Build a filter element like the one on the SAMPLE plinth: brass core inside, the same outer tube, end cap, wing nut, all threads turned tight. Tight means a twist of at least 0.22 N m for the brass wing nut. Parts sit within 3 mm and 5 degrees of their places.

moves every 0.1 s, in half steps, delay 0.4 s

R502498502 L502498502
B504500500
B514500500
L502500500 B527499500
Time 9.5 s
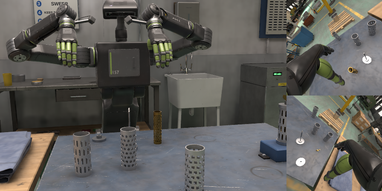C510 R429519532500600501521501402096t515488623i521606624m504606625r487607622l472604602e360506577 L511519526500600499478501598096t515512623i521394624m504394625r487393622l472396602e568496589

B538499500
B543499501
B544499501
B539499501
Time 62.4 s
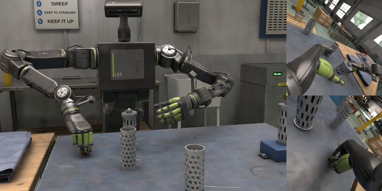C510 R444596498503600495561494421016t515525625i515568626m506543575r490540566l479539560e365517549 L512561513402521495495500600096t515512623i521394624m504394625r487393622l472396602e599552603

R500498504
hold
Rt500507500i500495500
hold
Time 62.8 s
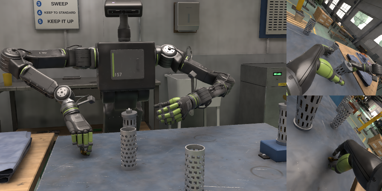C510 R444596498503600495561495421016t515525625i515568626m506543575r490540566l479539560e365516548 L512562512402521495495500600096t515512623i521394624m504394625r487393622l472396602e599552603

Rt500507500i500494500
Rt500506500i500494500
Rt500505500i501494500
Rt500506500i501494500
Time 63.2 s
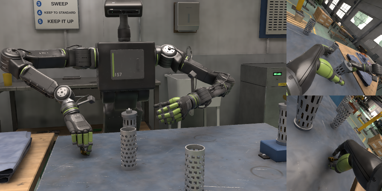C510 R444596499503600495561494421011t515528625i515566626m506543574r490540566l479539560e365516548 L512561513402521495495500600096t515512623i521394624m504394625r487393622l472396602e599552603

Rt500503499i501496499
Rt500507497i501492497m500500498r500500498l500500498
Rt501512495i502488495m500500497r500500497l501500497
Rm500500497r500500497
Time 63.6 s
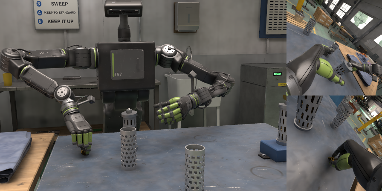C510 R444596499503600495561494421003t515534625i516560626m506543574r490540566l479539560e365516548 L512561513402521495495500600096t515512623i521394624m504394625r487393622l472396602e599552603

Rt502513496m500500497r500500497l501501497
Rm500500497r500500497
Rm500500497r500500497l500500498
Rm500500497r500500497l500500498
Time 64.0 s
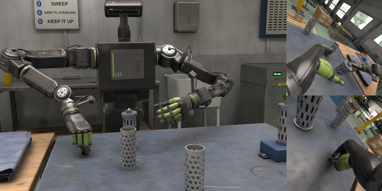C510 R444597498503600495561494421001t515535624i516559625m506543572r490540564l479539558e365516548 L512561513402521495495500600096t515512623i521394624m504394625r487393622l472396602e599552603

hold
R500490502m500500497r500501497l500501498 L494502502
R502476502 L482510501
R506450504m500500497l500501498 L464524498
R514422507500496500500 L446538495
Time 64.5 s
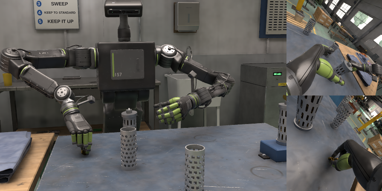C510 R444597499503600495561494421001t515535624i516559625m507544568r490540560l479540555e365516548 L512561513402521495495500600096t515512623i521394624m504394625r487393622l472396602e599552603

R531402512500494500500m500501498r499501499l500501499 L432544496
R551396517500492500500 L428544496
R571402522500492500500e538444472 L428536496
R586412527500490500500t502512496m500501499r500502499e555442461 L428524498
